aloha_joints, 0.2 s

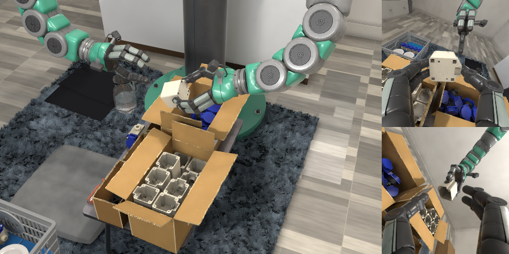R joints -19 32 28 17 63 31 -149, 589 -52 596, 16 97 -18, 33 12 94, 65, tips 0 -41 145, 12 40 146, -12 40 146. L joints 39 33 -17 12 65 25 -38, 638 67 583, -9 -92 -39, -97 -1 23, 53, tips 0 35 145, 12 -35 147, -12 -35 146. Camera 1454 277 1236, -72 -17 -68, -21 98 -2
[0.673, 0.574, -0.289, 0.207, 1.130, 0.432, -0.670, 0.42, 0.000, 0.035, 0.145, 0.012, -0.035, 0.147, -0.012, -0.035, 0.146, -0.335, 0.564, 0.489, 0.301, 1.094, 0.540, -2.607, 0.51, 0.000, -0.041, 0.145, 0.012, 0.040, 0.146, -0.012, 0.040, 0.146]

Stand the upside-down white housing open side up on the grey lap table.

[0.696, 0.600, -0.272, 0.208, 1.190, 0.461, -0.718, 0.30, 0.000, 0.022, 0.142, 0.012, -0.024, 0.145, -0.012, -0.024, 0.145, -0.346, 0.592, 0.455, 0.297, 1.240, 0.577, -2.612, 0.51, 0.000, -0.041, 0.145, 0.012, 0.041, 0.146, -0.012, 0.041, 0.146]
